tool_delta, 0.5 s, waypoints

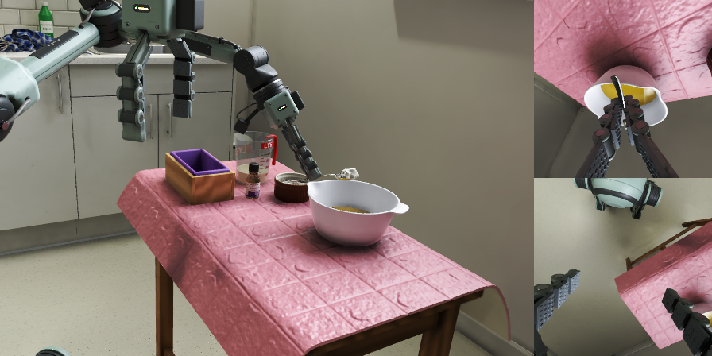R -117 156 592, 0 100 0, 25 0 97, 116. L 109 317 947, 54 82 -19, -13 30 94, 6. Camera 444, 2 34 94, 100 -7 0

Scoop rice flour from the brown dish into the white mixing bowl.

R500500500 L488485510487519517494
